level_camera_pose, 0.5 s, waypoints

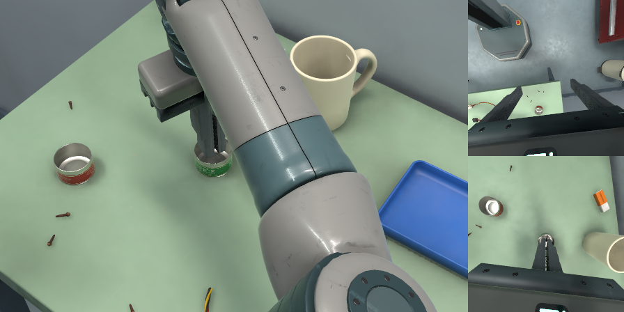R -34 666 576, 0 99 15, 87 -8 48, 3. L -382 496 447, 0 100 0, -80 0 60, 128. Camera 709, -1 77 64, 100 1 0
R491666394500599515587492548003 L405624362500600500420500560128

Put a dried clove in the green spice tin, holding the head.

R492672394500599516587492549006 L404624362500600500420500560128
